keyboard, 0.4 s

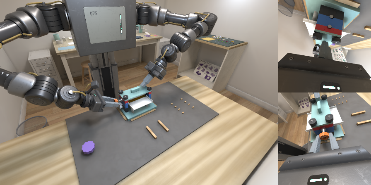R -116 409 470, 73 50 46, 53 0 -85, 29. L 27 364 562, -63 67 -40, 54 1 -84, 0. Base. Camera 497, 1 59 80, 100 -1 0

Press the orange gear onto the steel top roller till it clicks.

R> d5 w4 x29
